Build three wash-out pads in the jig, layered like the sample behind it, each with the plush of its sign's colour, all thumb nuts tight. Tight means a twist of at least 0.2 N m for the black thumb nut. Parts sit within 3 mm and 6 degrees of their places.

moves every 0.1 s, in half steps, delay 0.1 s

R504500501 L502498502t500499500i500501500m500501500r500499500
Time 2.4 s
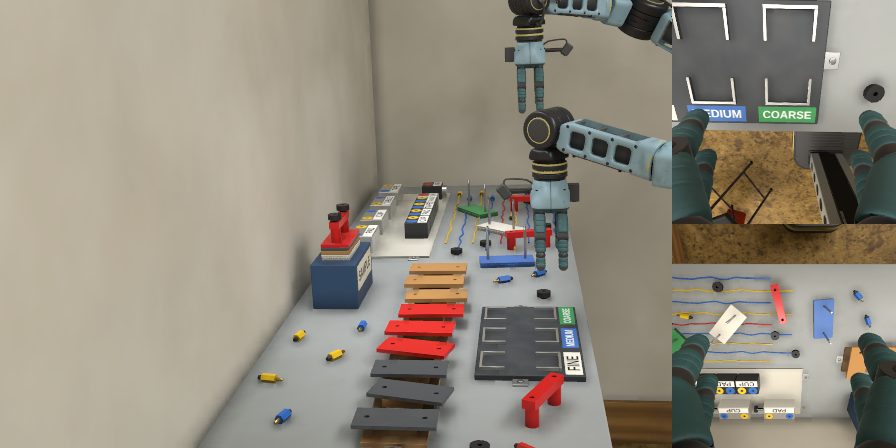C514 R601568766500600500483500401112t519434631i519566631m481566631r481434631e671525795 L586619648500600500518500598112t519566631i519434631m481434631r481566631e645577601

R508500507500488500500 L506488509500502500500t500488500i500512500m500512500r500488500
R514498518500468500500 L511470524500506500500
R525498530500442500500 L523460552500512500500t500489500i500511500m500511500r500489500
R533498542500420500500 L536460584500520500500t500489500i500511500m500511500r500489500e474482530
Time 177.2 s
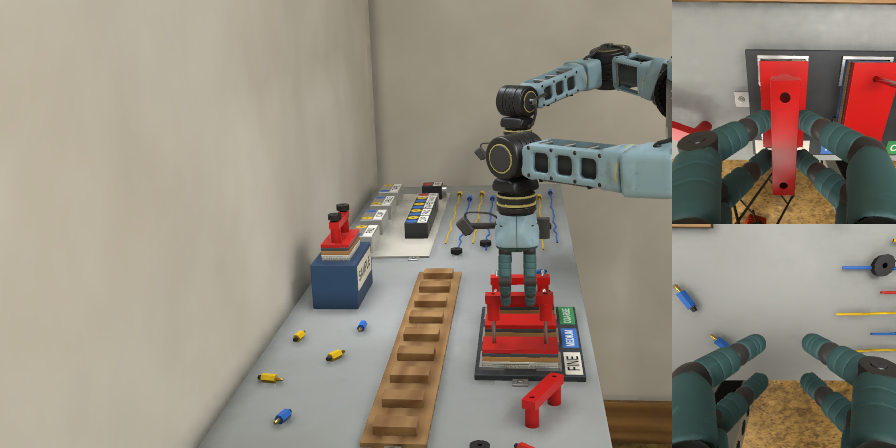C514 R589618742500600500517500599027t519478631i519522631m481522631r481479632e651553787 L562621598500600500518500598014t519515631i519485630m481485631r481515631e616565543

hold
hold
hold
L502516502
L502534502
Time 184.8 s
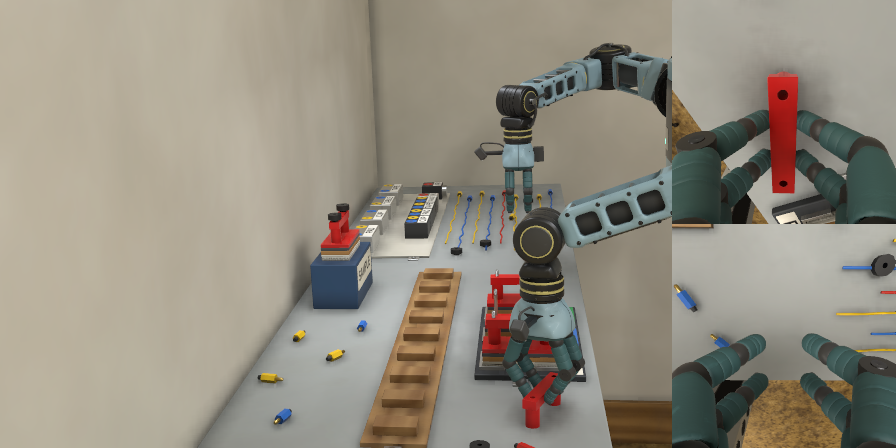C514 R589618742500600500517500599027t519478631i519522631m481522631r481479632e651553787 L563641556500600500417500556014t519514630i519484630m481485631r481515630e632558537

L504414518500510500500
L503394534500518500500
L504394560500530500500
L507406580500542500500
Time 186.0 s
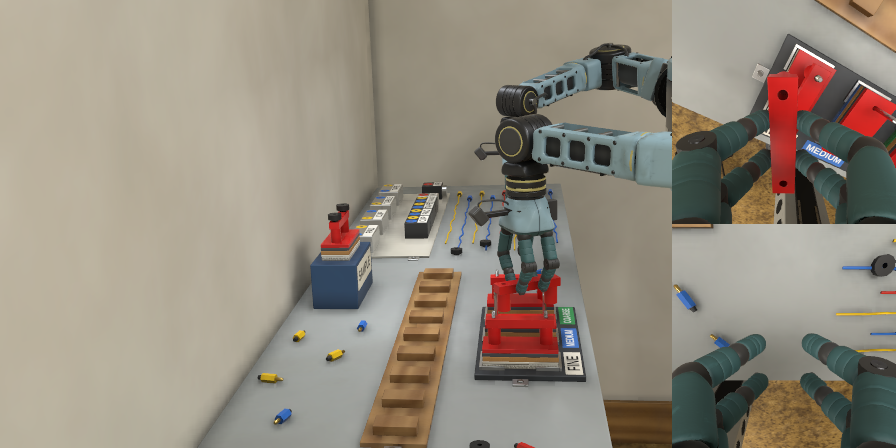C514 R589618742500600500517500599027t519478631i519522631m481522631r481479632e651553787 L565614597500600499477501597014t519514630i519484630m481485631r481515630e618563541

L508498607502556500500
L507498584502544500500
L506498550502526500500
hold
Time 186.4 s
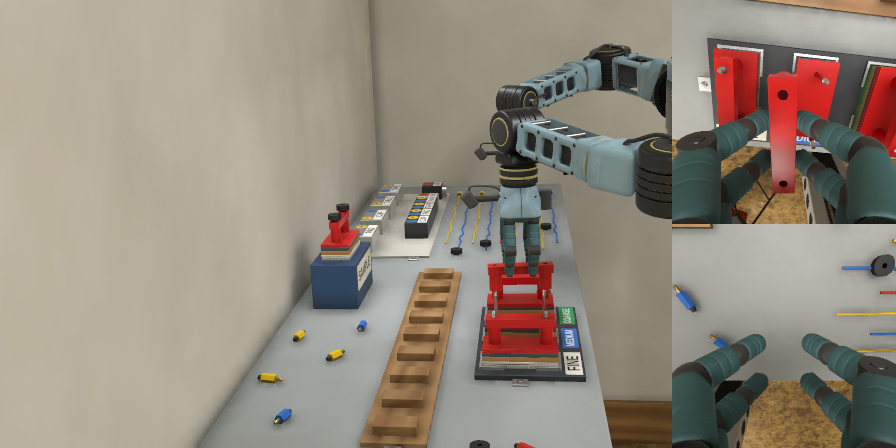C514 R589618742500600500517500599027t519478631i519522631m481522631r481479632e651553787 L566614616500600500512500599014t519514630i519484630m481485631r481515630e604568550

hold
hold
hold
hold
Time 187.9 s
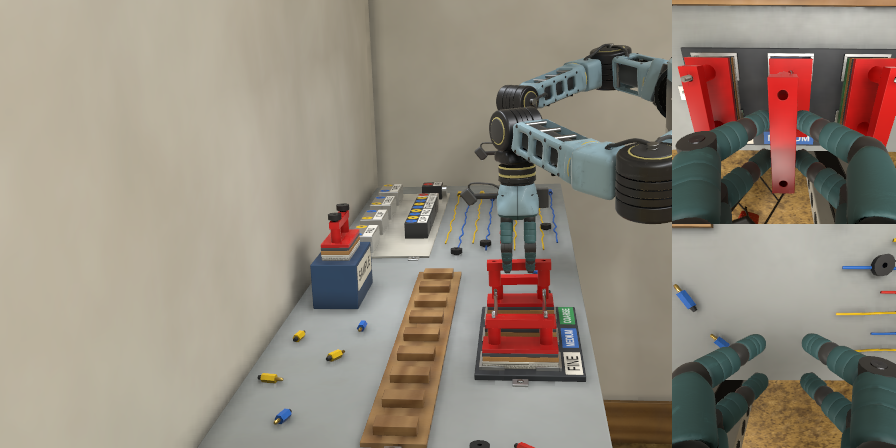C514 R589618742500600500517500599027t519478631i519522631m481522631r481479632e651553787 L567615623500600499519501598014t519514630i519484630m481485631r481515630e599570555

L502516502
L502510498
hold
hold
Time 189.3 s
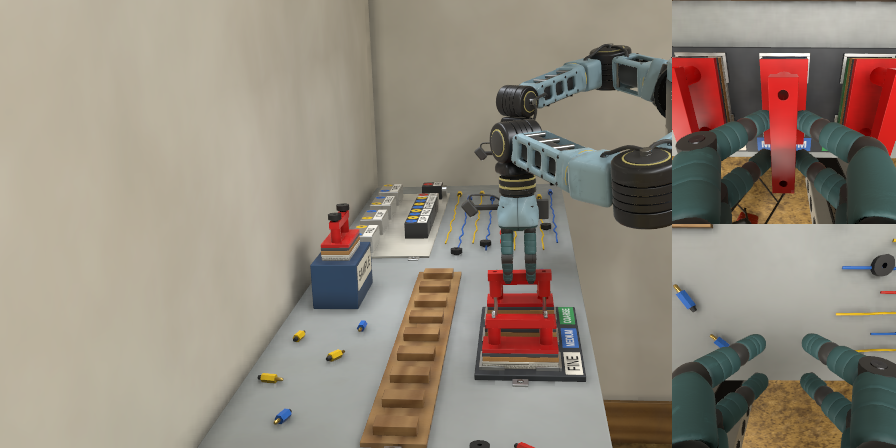C514 R589618742500600500517500599027t519478631i519522631m481522631r481479632e651553787 L568620624500600499519501598014t519514630i519484630m481485631r481515630e599571555

hold
hold
hold
L502516500
L502532500
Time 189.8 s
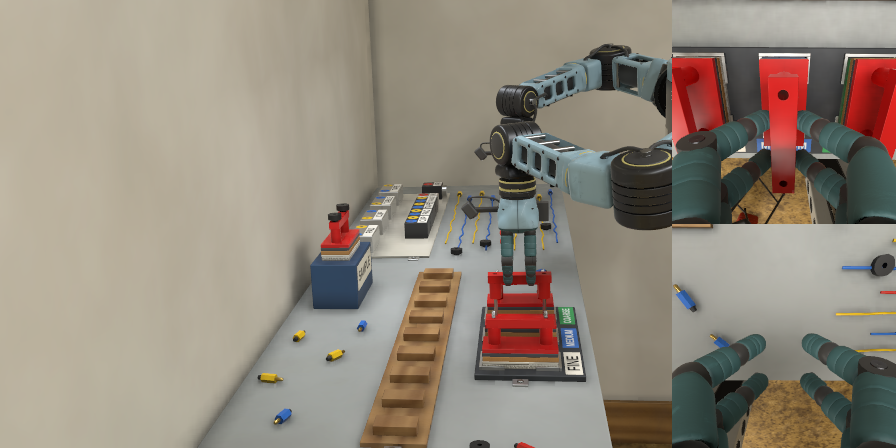C514 R589618742500600500517500599027t519478631i519522631m481522631r481479632e651553787 L568621624500600499519501598014t519514630i519484630m481485631r481515630e599572555

L502544500
L502542500
L504536499
L504526499
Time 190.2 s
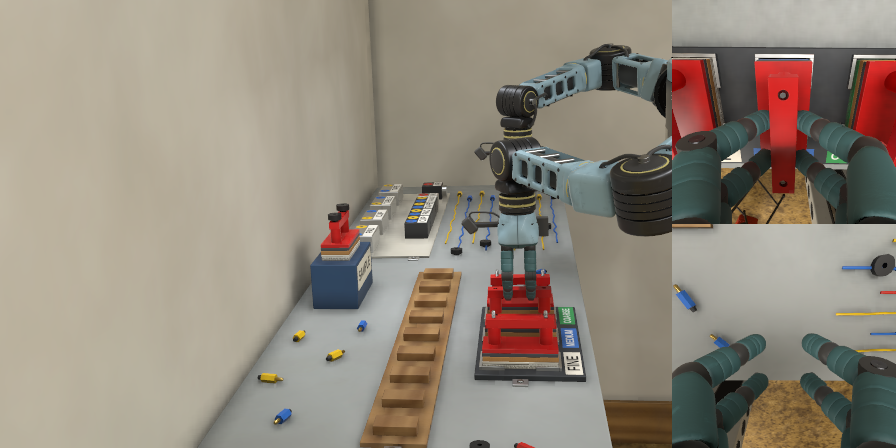C514 R589618742500600500517500599027t519478631i519522631m481522631r481479632e651553787 L567628625501600499519501598014t519514630i519484630m481485631r481515630e599574555

hold
L502506500
hold
hold
Lt500493498i500513495m500513495r500488496
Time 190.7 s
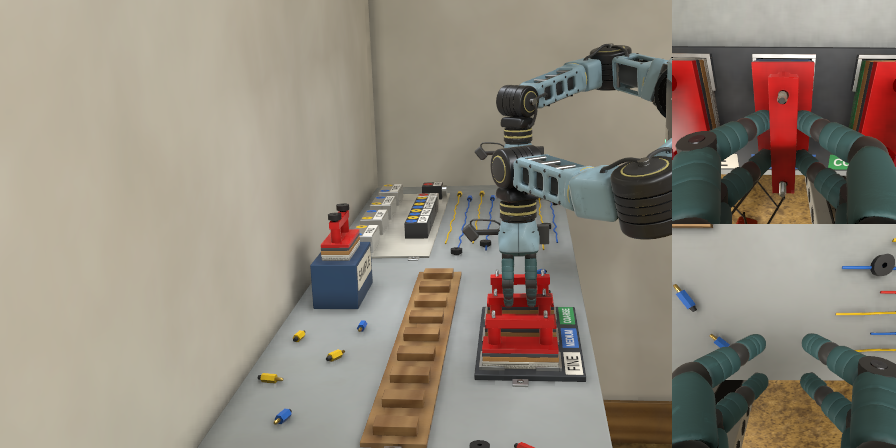C514 R589618742500600500517500599027t519478631i519522631m481522631r481479632e651553787 L568630625500600499519501598015t519515631i519484631m481484631r481516631e600575555

Lt500501500i500500501m500500501r500501500
Lt500502500i500498500m500498500r500502500
Lt500504500i500496500m500496500r500504500
Lt500504500i500496500m500496500r500504500
Lt500503500i500497500m500497500
Lt500502500m500497500
Lt500502500r500502500
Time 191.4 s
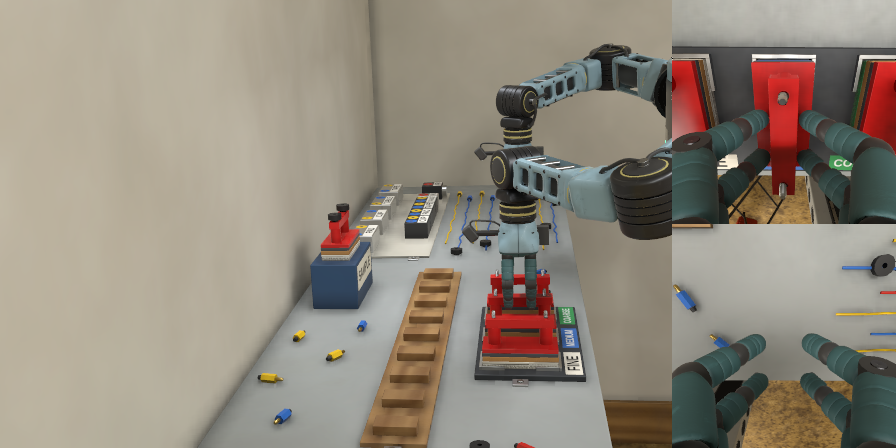C514 R589618742500600500517500599027t519478631i519522631m481522631r481479632e651553787 L568631625500600499519501598024t519520631i519480631m481480631r481520631e600575556

Li500499500
Li500499500
L502484500r500501500
L502456502500498502500i500499500
L510436520502482502500
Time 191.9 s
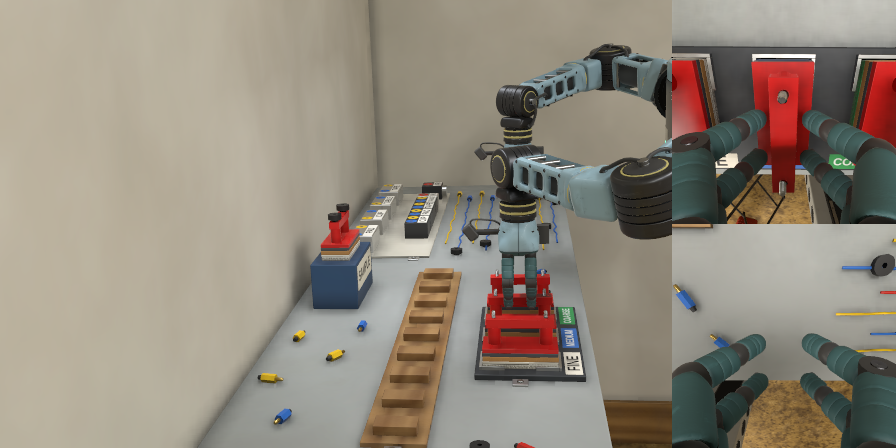C514 R589618742500600500517500599027t519478631i519522631m481522631r481479632e651553787 L568629625500600499519501598027t519522631i519479631m481478631r481522631e600575555

L521430553502452502500
L533446587500424500500
L540468612500404498500
L544488624500394498500
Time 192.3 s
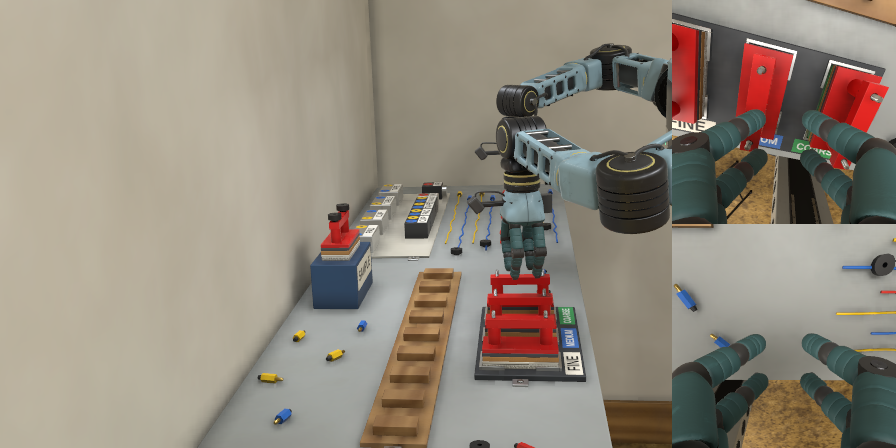C514 R589618742500600500517500599027t519478631i519522631m481522631r481479632e651553787 L571619634500600500489500599027t519522631i519478631m481478631r481522631e595574560

L547498625502390500500e442512612
L547500625500388500500e448502613
R504498497 L546500623500388502500e454488614
L546508623502390500500e464488620
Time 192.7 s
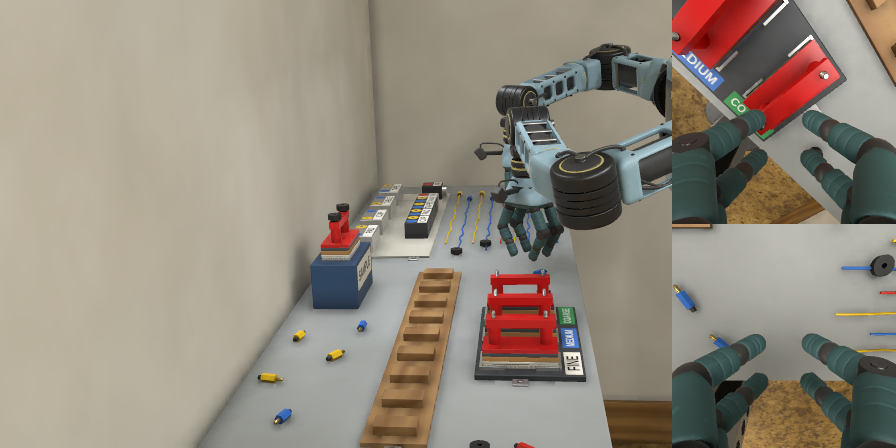C514 R589618743500600500517500599027t519478631i519522631m481522631r481479632e651553787 L579618656500600499431501572027t519522631i519478631m481478631r481522631e584576579

L546518623502390502500e476498619
L543540616502396500500e491518614
L538564602502406502500e506540599
L530580575502430500500e515548572
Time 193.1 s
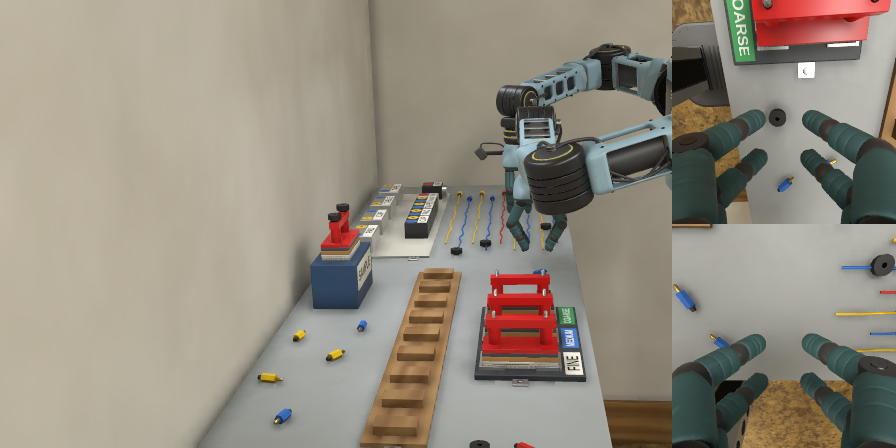C514 R589618743500600500517500599027t519478631i519522631m481522631r481479632e651553787 L586622677500600499401500517027t519522631i519478631m481478631r481522631e579576600

L520582545502456502500e517544541
L510566520502478502500
hold
L502514498
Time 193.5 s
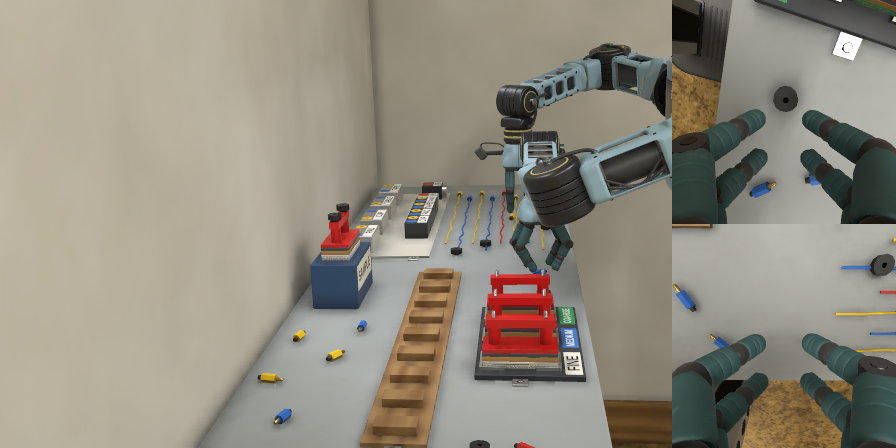C514 R589618742500600500517500599027t519478631i519522631m481522631r481479632e651553787 L589635686500600499400500490027t519522631i519478631m481478631r481522631e582583610

L501502496502500500500
hold
L502500498
L500514498t500504500i500497500m500497500r500503500
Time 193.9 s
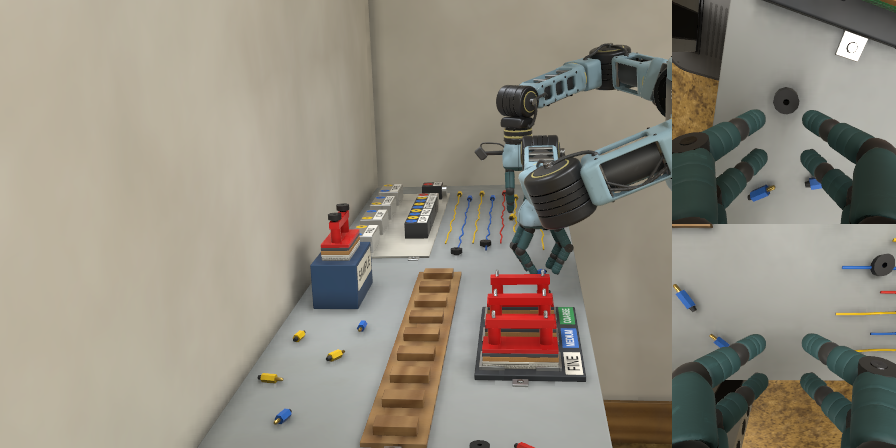C514 R589618743500600500517500599027t519478631i519522631m481522631r481479632e651553787 L589636686500600500401500490027t519522631i519478631m481478631r481522631e582584610

L498540498
L498558498
L500560498
L502544498
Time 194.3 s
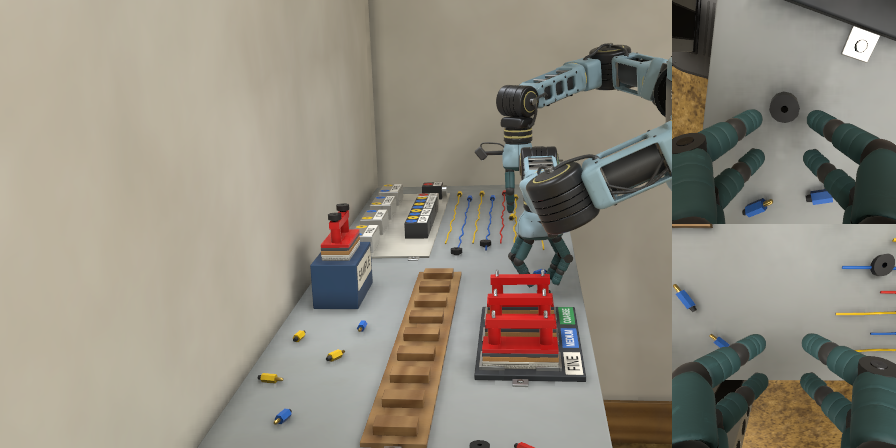C514 R589618743500600500517500599027t519478631i519522631m481522631r481479632e651553787 L589643686500600500400500490034t519525631i519475631m481476631r481525631e583586610

L502524498
hold
hold
hold
Lm500499500
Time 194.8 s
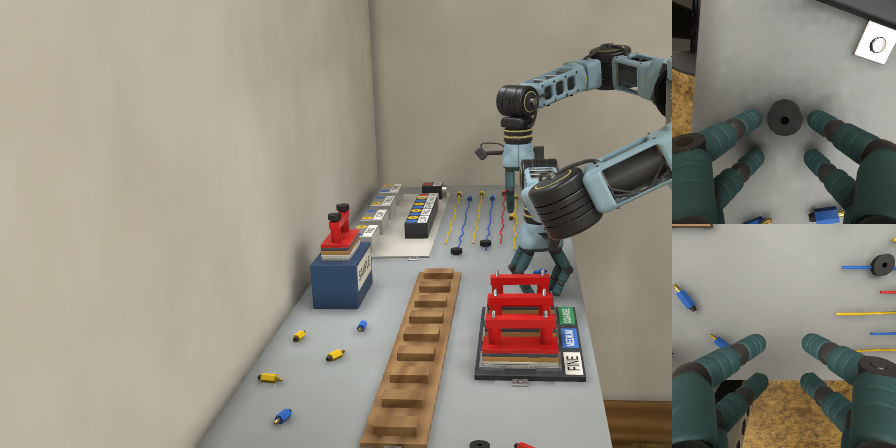C514 R589618743500600500517500599027t519478631i519522631m481522631r481479632e651553787 L589647686500600500400500490034t519526631i519475631m481475631r481525631e584588610

R502500502t500494500i500505500m500505499r500494499 Lt500496500i500505500m500505500r500495500
R513502522500494500500m500505499
R524506546500486500500i500505500m500505500r500495500 Li500505500r500495500
R539510578500478500500 Lt500496500i500505500m500505500r500495500
R549512598500474500500 Lt500496500m500504500
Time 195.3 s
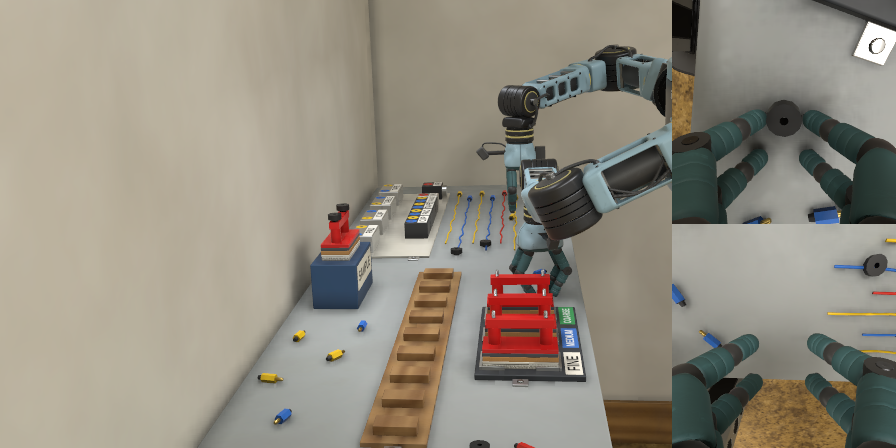C514 R591619747500600500512500599037t519473631i519526631m481526631r481473631e655554788 L589647686500600500400500490026t519522631i519480631m481479631r481521631e584588610

R555514609500472500500 Lt500496500
R556514613502470500500 Lt500496498i500509497m500509497r500492497
R556514613502470500500 Lt500485494i500525489m500523490r500477490
R557516615502470500500 L502496498t500477489i500537479m500534480r500466480
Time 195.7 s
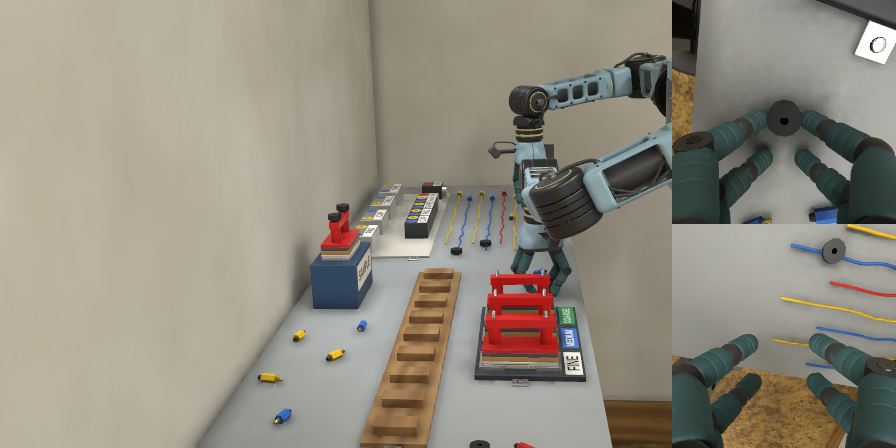C514 R601622766500600499495501600038t519473631i519527631m481527631r481473631e672559789 L589647686500600500400500490022t519519630i519482631m481485630r481515630e584588610

R557516615502470500500e570528483 L501472496t500479490i500534481m500527484r500473484
R557516615502470500500e562528483 L501444494t500479491i500532483m500519489r500482489
R557514615502468500500 L497410484t500482493i500529485m500516491r500485491
R556516613502468500500 L492392473t500483494i500528487m500514493r500486493
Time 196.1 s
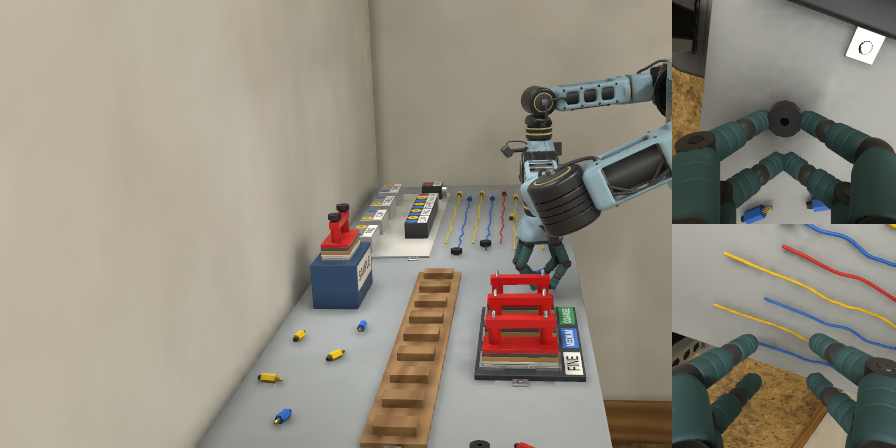C514 R610625786500600499477501597038t519473631i519527631m481527631r481473631e686564786 L589642686500600500401500490019t519518630i519483631m481495626r481505626e583587609

R554522613502470500500 L485388450t500484494i500526487m500513493r500487493
R553530605502472500500 L477398429t500485495i500525488m500512494r500488494
R542540583504478499500 L470420406t500486495i500524489m500510495r500490495
R528542553504486499500e500504500 L466444395t500487496i500522491m500509496r500491496
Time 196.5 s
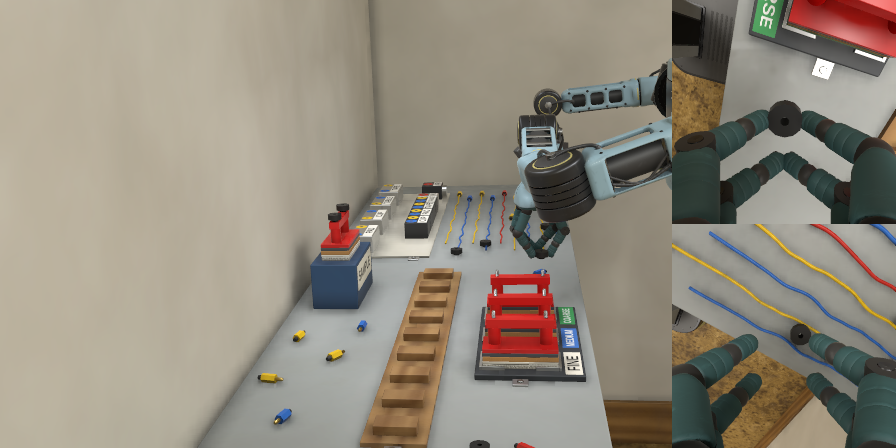C514 R619629806500600498460502592038t519473631i519527631m481527631r481473631e692566784 L586624677500600501400500490019t518518630i519483631m481494627r481505627e580579603

R514532526504492499500 L468468398i500521491m500508496r500492496
L475484417t500488497i500520492m500507497r500493497
L485494448t500489496i500519492m500506497r500494497
R502498500 L495498475t500490497i500517493m500504498r500496498
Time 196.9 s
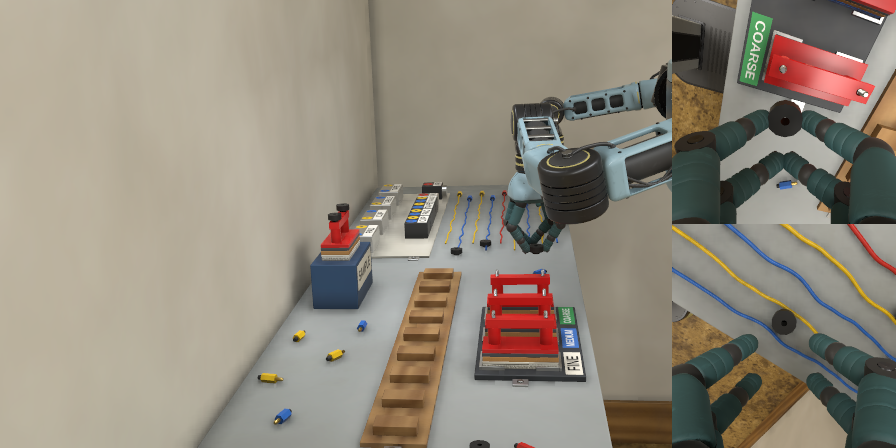C514 R622634811500600500456500590038t519473631i519527631m481527631r481473631e692566784 L581618661500600501400500490019t518519631i519483631m481494627r481506627e582576587

Lt500491497i500515495m500502499r500498499
Lt500492498i500513496m500501500r500499500
Lt500493498i500512496r500499500
Lm500501500r500500501
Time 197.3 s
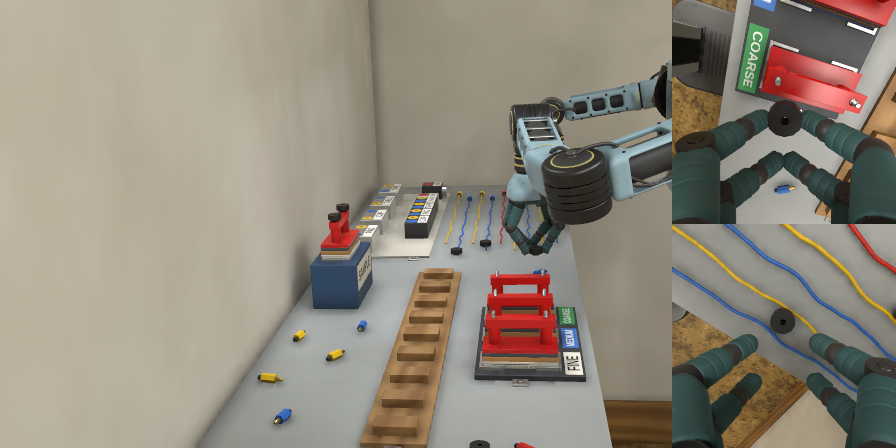C514 R622634811500600500456500590038t519473631i519527631m481527631r481473631e692566784 L580618660500600500400500490020t518519631i519482631m481493628r481507627e582576584

Lt500494498i500511496m500499500r500501500
R501498496 Li500510496r500501500
R499498494 L501500496t500495499i500509497m500498501r500502501
hold
Lt500494498i500511496m500501500r500499500
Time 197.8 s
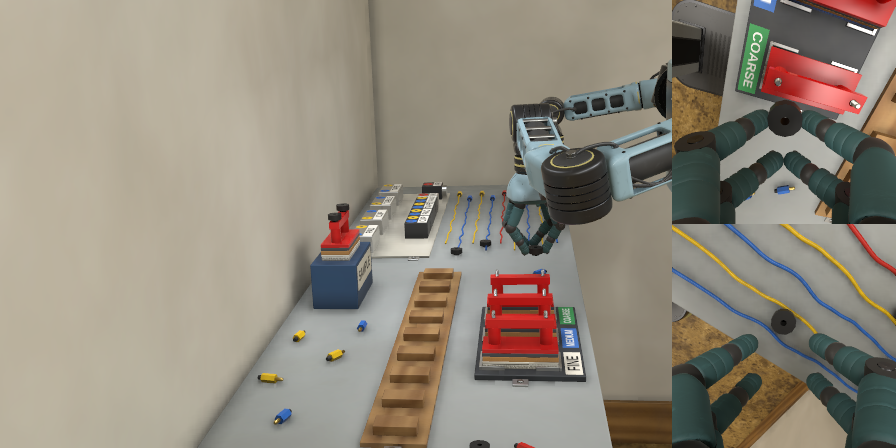C514 R622634811500600500456500590038t519473631i519527631m481527631r481473631e692566784 L580618660500600500400500490021t518519631i519482631m481492628r481508628e582576584

R501498496 Lr500499499
Li500510497m500500499r500500499
Lt500495499i500509497m500499500r500501500
R502500498m500499500r500501500 Lt500494499i500510497r500501500
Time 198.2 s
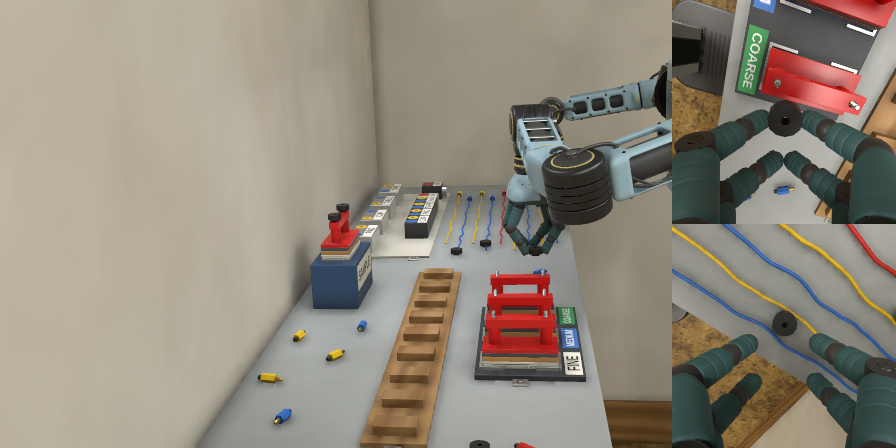C514 R621634810500600500456500590038t519473631i519527631m481527631r481473631e692566784 L580618659500600500401500490021t518519631i519482631m481492628r481508628e582576584

R502516498t500506499i500490498m500490498r500510498 Lt500492498i500513495m500502499r500497499
R504536499t500502500i500498500m500498500r500502500 Li500514495m500504498
R504552499t500508498i500487496m500487496r500514496 Li500513495m500503499
R504558499500500502500t500499501i500503501m500503501r500497501 Lt500494498i500511496m500500501r500500501
